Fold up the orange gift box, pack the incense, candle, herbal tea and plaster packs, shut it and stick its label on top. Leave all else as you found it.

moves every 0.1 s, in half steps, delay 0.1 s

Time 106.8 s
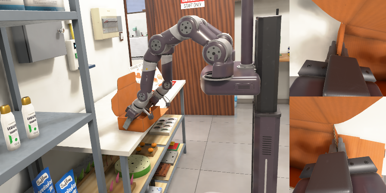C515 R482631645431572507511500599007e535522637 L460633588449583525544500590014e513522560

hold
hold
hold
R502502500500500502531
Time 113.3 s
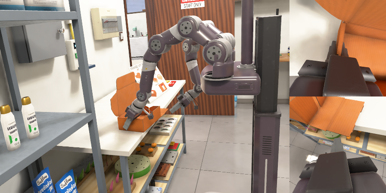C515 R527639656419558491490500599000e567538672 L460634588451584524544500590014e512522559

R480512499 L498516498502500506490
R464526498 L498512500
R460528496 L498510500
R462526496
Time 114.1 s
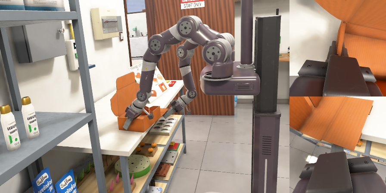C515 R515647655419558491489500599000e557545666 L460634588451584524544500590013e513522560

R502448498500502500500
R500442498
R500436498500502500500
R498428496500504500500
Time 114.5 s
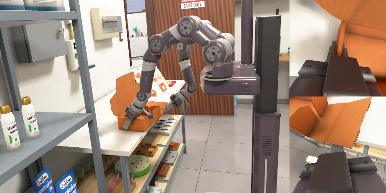C515 R515636655419558492491500600000e557535666 L460634588451584524544500590013e513522560

R491424488500506500500
R487424479500508498500
R483432471500510498500
R481442467500510496500
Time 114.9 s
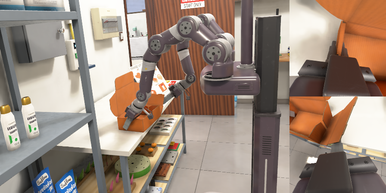C515 R514619651420560497496500600000e555519661 L460634588451584524544499590013e513522560

R476452465500510496500
R475460467500512496500
R475470475500512496500
R473478483500512496500
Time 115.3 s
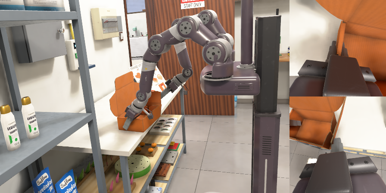C515 R509610644422563504505500600000e549506647 L460634588451584524543499590013e513522560

R471484489500512494500
R470486491500512494500
R464486494500512492500
R456486498498516490500
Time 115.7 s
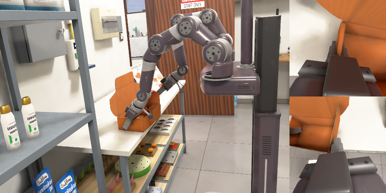C515 R502606642426566511515500599000e546500637 L460634588451584524543500590013e513522560

R450488502498518490500
R454490502498516490500
R472494501500510494500
hold
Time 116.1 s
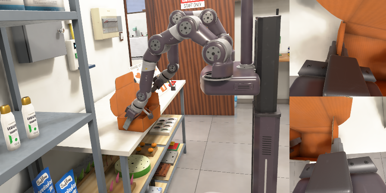C515 R493604642432571517526501597000e544495630 L460634588451584524543500590013e513522560

hold
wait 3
R504498498
hold
hold
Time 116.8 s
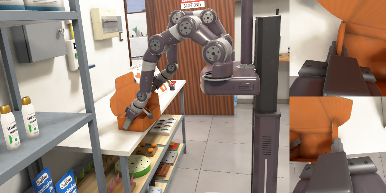C515 R492604642433572519527500596000e544495629 L460633588451584524544500590013e513522560

R502500498
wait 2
R491498486498510496500
R479500471498524492510
R475510467495524488500
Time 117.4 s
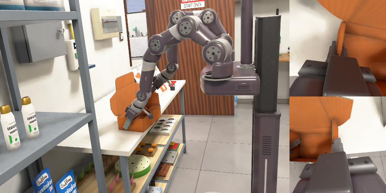C515 R492604642434573520530501595000e543494627 L460633588451584524544500590013e513522560

R477522473493518484540
R481532487495510486540
R484538497496502492533
R486540503496500496500
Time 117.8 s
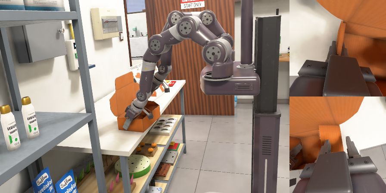C515 R487609636445579526543500590050e539497620 L460633588451584523543500590013e513522560

R488540507498500496520
R490536506
R492532504502500498495
R494526502504500498500
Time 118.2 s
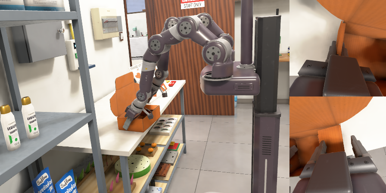C515 R484617637448582524543500590078e535504622 L460633588451584524543500590013e513522560

R498522500504500500490
R498520498504500500500
R500522498502500498494
R502522500502500498500
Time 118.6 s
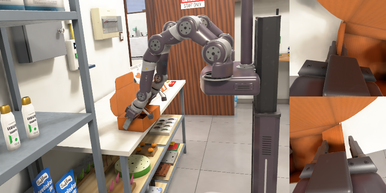C515 R483623637448582526543498590064e533509621 L460633588451584524543500590013e513522560

R504520504504500500494
R506520506
R504520508502500498490
R506520510508500494500
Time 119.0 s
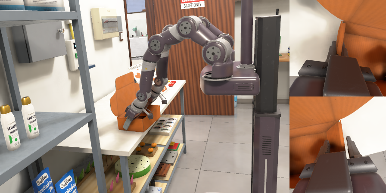C515 R484627638449581528543496590053e531513621 L460633588451584524544500590013e513522560

R507516512516500491460
R507510512514500493460
R509506514510500496490
R509506512508502496490
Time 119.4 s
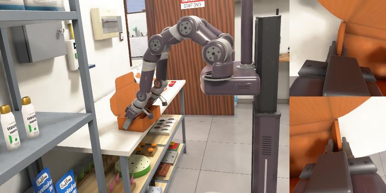C515 R484630640451581532542491590025e530516621 L460633588451584524544500590013e513522560

R506506510506502496490
R506506508502502498490
R502506502494502502492
R500506500488500507492
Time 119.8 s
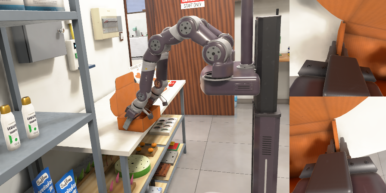C515 R485630641451581532543490590016e530516621 L460633588451584524544500590013e513522560

R502504500486500507492
R502504502492502502493
R502504502498502500493
R502504502500500500493
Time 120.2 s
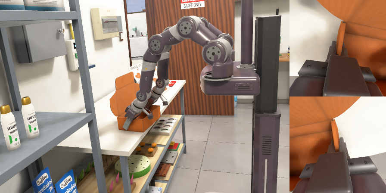C515 R485630640448581525543500590013e532516624 L460633588451584524544500590013e513522560

hold
R502504502500500500508
R502508502
R502514502
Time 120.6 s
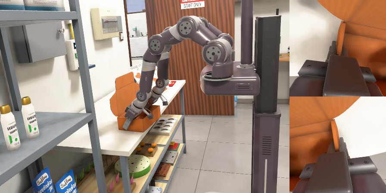C515 R485630640448581525543500590014e532516624 L460633588451584524544500590013e513522560

R502516500500500500508
R504518500
R502516500498500500508
R502518500
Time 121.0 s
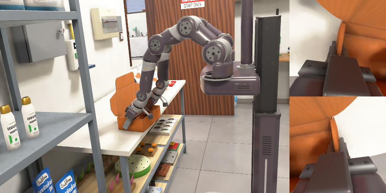C515 R485632640448582525544500590014e531518624 L460633588451584524544500590013e513522560

R502522500
R502524500
hold
R500522500
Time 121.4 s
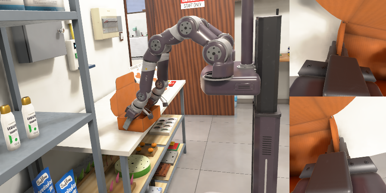C515 R485633640450583524544501590014e531518625 L460633588451584524544500590013e513522560

hold
hold
R500510502504498506490 L502506500
R498500502 L500502500
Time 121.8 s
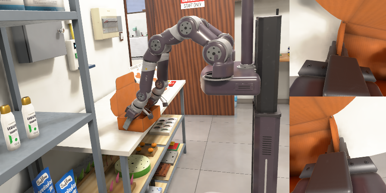C515 R485633640450583524544501590014e531518625 L460633588451584524544500590013e513522560

R490496510502496506500 L496502508502498506500
R481496523502494506500 L493502516502496506500
R473498533502492504500 L491504526502494504500
R466498542502490504500 L485502533502492504500
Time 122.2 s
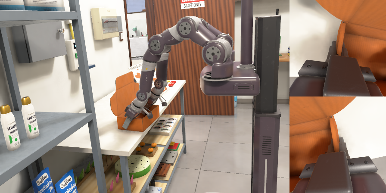C515 R482633643448583523541500591013e531518626 L459633590449583523541500591013e513522561

R464500544502490504500 L486504535502492504500
R466498542502490504500 L488504535502492504500
R473498533502492504500 L491504528500494504500
R481500523502496504529 L493504520500496504529
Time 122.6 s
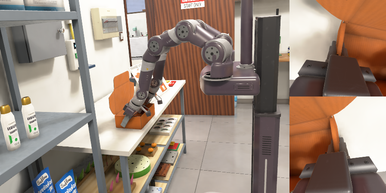C515 R475633652447583519533500594013e531520634 L456633597448583519534500594013e512523567

R489498513 L496504510502500504500
hold
R500502500500500502500
hold
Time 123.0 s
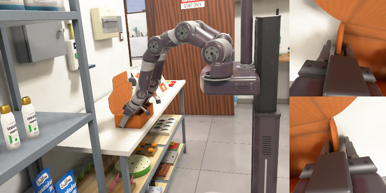C515 R473632654446582519532500595042e531521636 L455633599447583519533500594042e512524569

hold
hold
hold
hold
R500502498
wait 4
R504482498 L502484500
